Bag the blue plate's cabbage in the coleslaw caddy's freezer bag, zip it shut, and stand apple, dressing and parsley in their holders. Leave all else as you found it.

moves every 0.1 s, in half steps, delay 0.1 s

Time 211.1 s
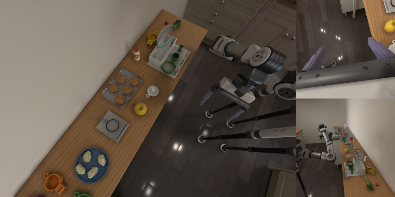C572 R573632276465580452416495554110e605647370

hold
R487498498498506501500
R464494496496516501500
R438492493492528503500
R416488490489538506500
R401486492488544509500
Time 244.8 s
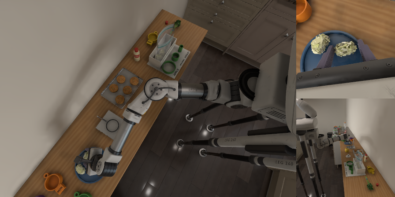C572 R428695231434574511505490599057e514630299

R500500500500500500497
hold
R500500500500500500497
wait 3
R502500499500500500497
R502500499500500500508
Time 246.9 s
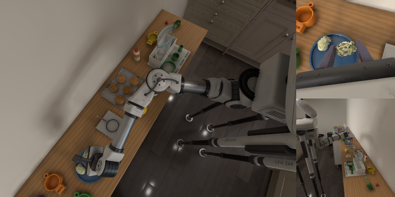C572 R434680235435575511506490599052e515622305

R584454572498510488500
R586462579498510488500
R586468584497510486500e541456587
R581472587497510486500
R578474591497510486500
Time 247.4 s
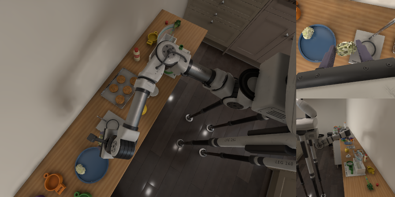C572 R454669253443581514513492599052e522610326

R575476594495510487500e551494592
R572476597495510487500e552514596
R569478600495510487500e560512593
R565478602497512486500e568498586
R565478602497512486500
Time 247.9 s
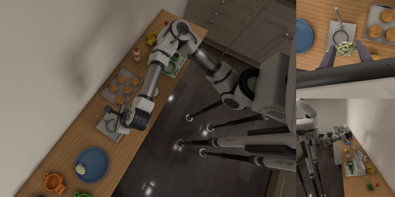C572 R472663277453587515520494598052e536608349

R563478603495510487500
R562478605495510487500
R560478606495510487500
R559480604495510487500
R559480604493510488500
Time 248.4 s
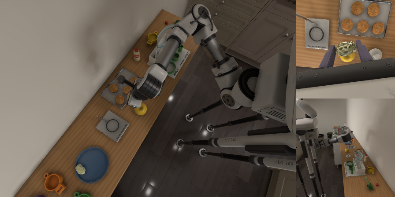C572 R487658302464592515528495596052e556607368

R558480605494510489500
R556480605494510489500e597518543
R556480605496510489500e596514535
R554480606495510487500e597502526
R554480606495508487500e594498519
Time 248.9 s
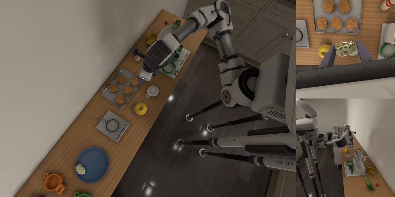C572 R501653329474596513535497594052e581611380

R556480605494508489500
R556482605494510489500
R554482606494510489500
R553480604493510488500
R553480604494510489500e564496496
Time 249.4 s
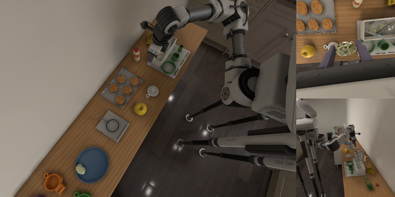C572 R514648355485598509542498591052e603612384

R554480606494510489500e559492493
R554480606494508489500e557476488
R555482603494508489500e550468484
R553490604494508489500e540480487
R552504600492508490500
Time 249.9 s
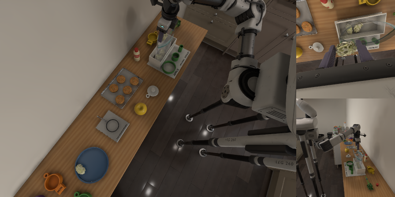C572 R528643382494600504549500587052e618609382

R540526581495508491500
R530548557498506494500
R515572529
R506588511
R498596501500500500500
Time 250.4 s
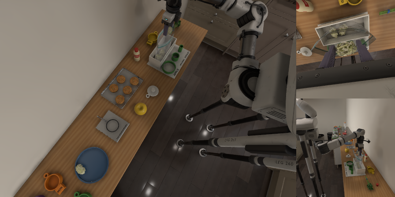C572 R535654397499600500553500585052e623613382

R499594498
R499580498
R500562500
R500534500
R500514500
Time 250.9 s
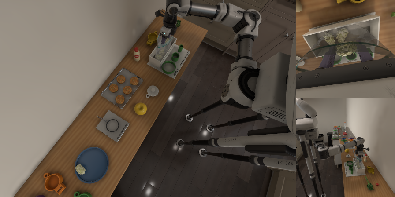C572 R535674397500600500553500585052e625623383

hold
hold
hold
R500498500500500500513
hold
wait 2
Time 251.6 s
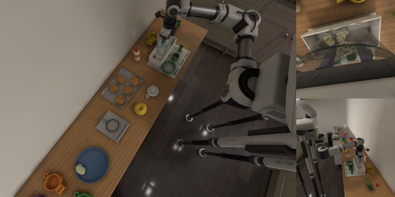C572 R535674397499600500553500585052e626624383

hold
hold
hold
hold
hold
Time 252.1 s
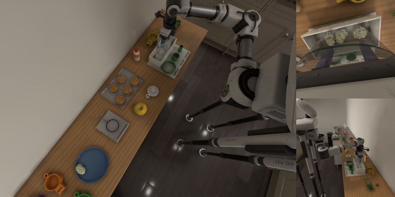C572 R535674397499600500553500585065e626624383

R500474500
R500446500
R499420498
R499410498
R496408495500498500500
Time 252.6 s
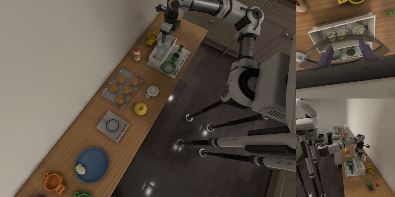C572 R535663397499600500553500585065e625619383

R493414486501496502505
R480432456503492503500
R465450428505488507500
R452472405505484509500
R447488396506482511500
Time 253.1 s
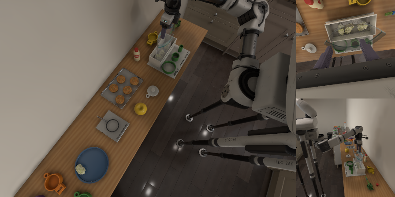C572 R530645387496600503547500588070e622609381

R446502392506480511500e462498506
R445506390506480511500e455498506
R445506390506480511500e446496505
R445504390506482511500
R445504390504482511500
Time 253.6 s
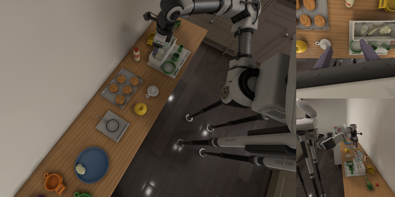C572 R517646359486599507532498595070e612607382

R445506390504480511500
R445506390502480512500
R445506390502480512500
R445506390502480512500e413492485
R445504390505480513500e399516486
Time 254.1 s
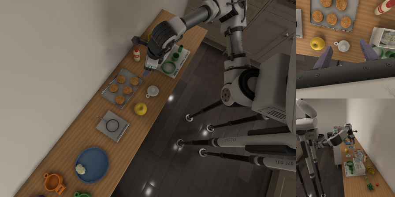C572 R503647332476597507516497599070e594603380

R445506390503482514500e398522482
R443508391502482512500e400510473
R442510394500480513500
R441512392500480513500
R440514394500480513500
